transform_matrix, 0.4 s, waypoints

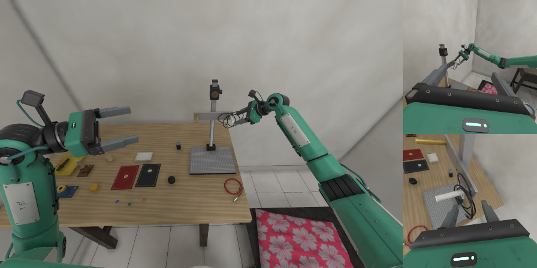R 782 -136 292, 38 64 -66, 92 -21 32, 57. L 426 219 498, 52 -85 -7, -85 -51 -11, 110. Camera 140 8 722, 75 6 -65, 8 -100 0
right matrix: -0.065 0.923 0.380 0.782 0.735 -0.213 0.644 -0.136 0.675 0.321 -0.665 0.292; gripper: 0.057
left matrix: -0.060 -0.850 0.523 0.426 -0.119 -0.514 -0.850 0.219 0.991 -0.113 -0.071 0.498; gripper: 0.110

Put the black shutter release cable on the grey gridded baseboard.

right matrix: -0.070 0.920 0.385 0.781 0.736 -0.212 0.643 -0.136 0.673 0.328 -0.663 0.292; gripper: 0.011
left matrix: -0.061 -0.850 0.523 0.425 -0.120 -0.514 -0.849 0.219 0.991 -0.115 -0.071 0.498
